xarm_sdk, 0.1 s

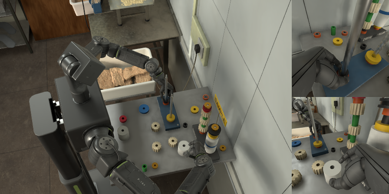R 443 -177 102, -40 49 -77, 77 64 1, 27, tips 13 12 104, 13 66 105, 5 37 62, -8 34 55, -18 32 50. L 463 158 49, -36 -58 -73, -92 33 19, 9, tips 13 -24 104, 14 -55 105, 5 -38 53, -9 -36 47, -18 -35 43. Base. Camera 91 -784 1476, 16 57 -81, 95 -32 -4
right.set_servo_cartesian([443.5, -176.8, 102.0, 179.6, -39.6, 130.0])
right.set_gripper_position(280)
right.move_thumb(12.8, 12.2, 104.3)
right.move_index(13.0, 65.9, 105.1)
right.move_middle(5.1, 36.9, 62.0)
right.move_ring(-8.4, 34.1, 55.2)
right.move_little(-18.0, 32.5, 50.2)
left.set_servo_cartesian([462.6, 157.6, 48.5, 165.6, -41.3, -100.2])
left.set_gripper_position(96)
left.move_thumb(13.5, -24.4, 103.8)
left.move_index(13.6, -54.5, 104.8)
left.move_middle(5.3, -37.7, 53.1)
left.move_ring(-8.7, -35.7, 46.9)
left.move_little(-18.1, -34.7, 43.1)
base.move(0.0, 0.0, 0.0)

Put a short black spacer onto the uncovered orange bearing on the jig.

right.set_servo_cartesian([444.9, -173.2, 100.1, 179.6, -39.6, 130.0])
right.set_gripper_position(291)
right.move_thumb(13.1, 11.4, 104.5)
right.move_index(13.0, 67.4, 105.1)
right.move_middle(5.1, 37.0, 62.1)
right.move_ring(-8.4, 34.2, 55.2)
right.move_little(-17.8, 32.4, 50.3)
left.set_servo_cartesian([462.7, 157.5, 47.7, 165.5, -41.2, -100.1])
left.set_gripper_position(0)
left.move_thumb(14.6, -35.9, 100.4)
left.move_index(14.8, -43.0, 101.3)
left.move_middle(5.4, -37.7, 53.0)
left.move_ring(-8.9, -35.2, 47.2)
left.move_little(-17.6, -33.9, 43.7)
